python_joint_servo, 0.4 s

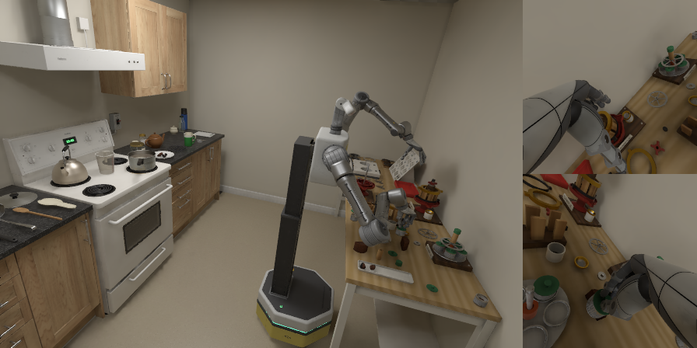R joints 34 41 -60 129 21 -77 52, 517 -71 980, 2 0 -100, 86 50 2, 4, tips 17 38 134, 26 58 135, 6 60 135, -11 46 60. L joints -31 134 23 118 102 -25 29, 589 391 1243, 0 0 -100, -96 29 0, 104, tips 9 10 133, 25 -112 135, 7 -113 135, -11 -113 131. Torso joints 856. Base. Camera 44 -1620 1772, -22 90 -37, 96 27 9
right.servo_j([0.596, 0.715, -1.054, 2.258, 0.359, -1.347, 0.904])
right.gripper.move(0.004)
right.move_thumb(0.017, 0.038, 0.134)
right.move_index(0.026, 0.058, 0.135)
right.move_middle(0.006, 0.060, 0.135)
right.move_ring(-0.011, 0.046, 0.060)
left.servo_j([-0.548, 2.338, 0.395, 2.058, 1.773, -0.440, 0.508])
left.gripper.move(0.104)
left.move_thumb(0.009, 0.010, 0.133)
left.move_index(0.025, -0.112, 0.135)
left.move_middle(0.007, -0.113, 0.135)
left.move_ring(-0.011, -0.113, 0.131)
torso.move(0.856)
base.move(0.000, 0.000, 0.000)

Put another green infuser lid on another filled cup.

right.servo_j([0.503, 0.612, -1.190, 2.238, 0.157, -1.370, 0.964])
right.gripper.move(0.000)
right.move_thumb(0.017, 0.052, 0.130)
right.move_index(0.024, 0.051, 0.133)
right.move_middle(0.007, 0.054, 0.133)
left.servo_j([-0.549, 2.340, 0.397, 2.056, 1.774, -0.440, 0.507])
